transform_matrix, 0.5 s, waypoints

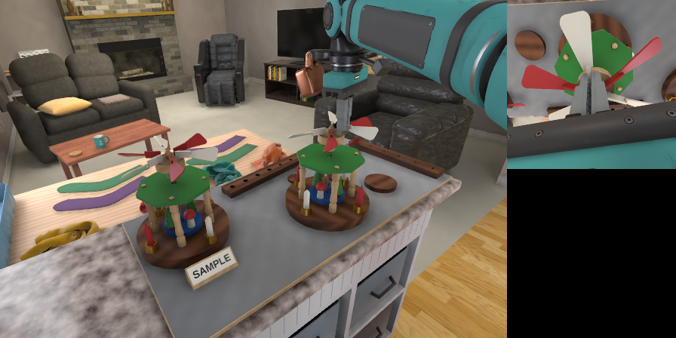R 488 -320 1115, -3 -2 -100, -2 100 -2, 3. Camera 177 256 1350, 64 -60 -48, -70 -71 -5
matrix: -0.999 -0.020 -0.032 0.488 -0.019 1.000 -0.019 -0.320 0.033 -0.019 -0.999 1.115; gripper: 0.003

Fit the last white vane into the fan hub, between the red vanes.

matrix: -0.999 -0.020 0.030 0.486 -0.020 1.000 -0.001 -0.321 -0.030 -0.001 -1.000 1.100; gripper: 0.000
